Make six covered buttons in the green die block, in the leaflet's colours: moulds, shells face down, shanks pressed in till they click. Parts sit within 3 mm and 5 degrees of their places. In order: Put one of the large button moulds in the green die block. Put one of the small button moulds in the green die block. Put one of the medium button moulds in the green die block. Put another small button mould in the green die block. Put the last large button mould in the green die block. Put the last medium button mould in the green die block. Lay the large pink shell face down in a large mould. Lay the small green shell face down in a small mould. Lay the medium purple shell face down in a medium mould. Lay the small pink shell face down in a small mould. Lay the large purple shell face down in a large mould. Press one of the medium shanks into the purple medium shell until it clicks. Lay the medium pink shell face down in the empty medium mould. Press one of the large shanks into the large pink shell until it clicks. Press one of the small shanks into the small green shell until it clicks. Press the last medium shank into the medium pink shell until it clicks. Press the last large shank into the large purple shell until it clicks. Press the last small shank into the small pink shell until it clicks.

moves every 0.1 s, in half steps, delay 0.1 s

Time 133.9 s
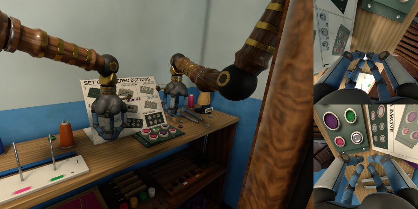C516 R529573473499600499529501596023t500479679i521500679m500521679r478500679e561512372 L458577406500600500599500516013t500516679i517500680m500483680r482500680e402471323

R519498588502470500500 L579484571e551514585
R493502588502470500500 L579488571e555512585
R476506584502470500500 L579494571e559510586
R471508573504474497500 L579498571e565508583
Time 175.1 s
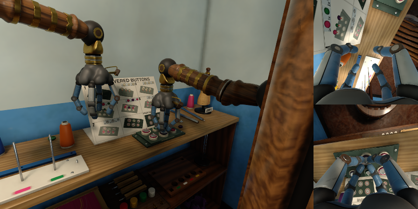C516 R513579434500600500403500526017t500482679i519500679m500518679r482500679e587519360 L444551404500600500599500516070t500545679i545500679m500455679r455500679e392458316

Rt500504500m500494500r505500500
Rt500504500i495500500r505500500
Rt500504500i495500500m500495500r505500500
Rt500505500i495500500m500494499r505500500
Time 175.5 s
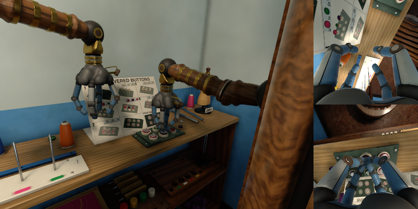C516 R513579434500600500403500526006t500486679i514500679m500513679r487500679e587519360 L444551404500600500599500516070t500545679i545500679m500455679r455500679e392458316

Rt500505500i494500499m500494499r506500499
Rt500506500i493500499m500496499r507500499
R502502500t500503498i494500497m500494497r506500497
R502508500t500504496i493500495m499492495r508500495
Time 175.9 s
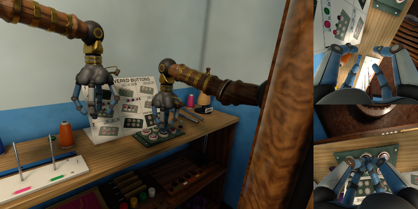C516 R513579434500600500403500526003t500489681i512500681m501511681r488500681e586519360 L444551404500600500599500516070t500545679i545500679m500455679r455500679e392458316

R504512499t500505495i491499493m499490493r510501493
R504514497i491500494m499491494r509501494
R504514497i491500495m499492495
hold
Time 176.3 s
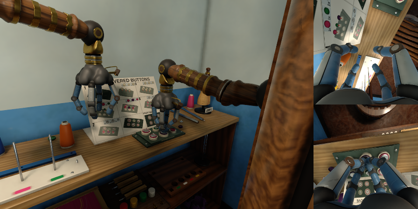C516 R513580434500600500403500526000t500490678i511500679m501509679r490499679e586519360 L444551404500600500599500516070t500545679i545500679m500455679r455500679e392458316

hold
R504506497t500503499i496500498m499496498r504501498
R506500497t500500501i499500500m500499500r501500500
R504500499t500499500i501500500m500501500r499500500
R504498499t500498500i502500500m500501500r498500500
